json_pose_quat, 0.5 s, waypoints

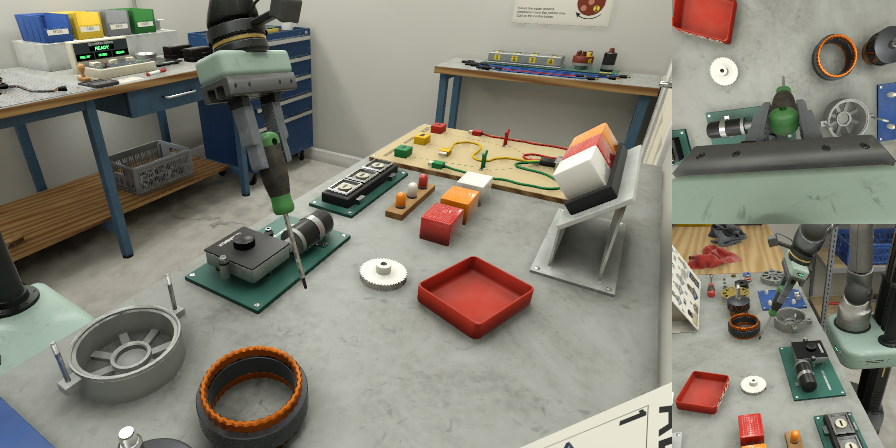R 425 336 224, 36 -10 -93, -1 -99 11, 31. Base. Camera 784 -44 415, -50 72 -48, 82 57 0
{"arm": {"position": [0.425, 0.336, 0.224], "rotation": [0.054, 0.982, 0.005, 0.183], "gripper": 0.031}, "base": [0.000, 0.000, 0.000]}

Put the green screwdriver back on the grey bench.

{"arm": {"position": [0.502, 0.349, 0.172], "rotation": [0.049, 0.935, -0.122, 0.329], "gripper": 0.028}}
